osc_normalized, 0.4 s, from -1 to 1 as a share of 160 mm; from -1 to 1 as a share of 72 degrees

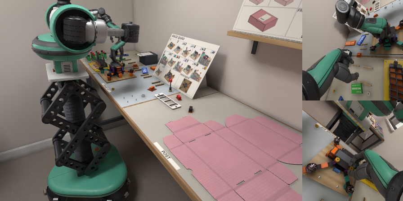R 323 151 93, 0 0 -100, -100 -6 0, 11, tips 15 33 125, 24 58 125, 6 60 125, -10 40 66, -21 39 60. L 382 354 184, 0 0 -100, -63 77 0, 21, tips 15 -22 125, 15 -72 125, 6 -43 74, -10 -40 66, -22 -39 60. Base. Camera -97 -1147 494, 41 78 -47, 89 -46 -1

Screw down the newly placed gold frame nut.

[0.010, -0.005, 0.000, 0.003, -0.002, -0.465, 1.00, 0.006, 0.035, -0.015, -0.004, -0.027, -0.006, 0.000, -0.021, -0.012, 0.001, -0.001, -0.032, 0.009, -0.005, -0.028, 0.000, 0.000, 0.000, 0.000, 0.000, 0.000, 0.55, 0.000, 0.000, 0.000, 0.000, 0.000, 0.000, 0.000, 0.000, 0.000, 0.000, 0.000, 0.000, 0.000, 0.000, 0.000, 0.000, 0.000, 0.000]
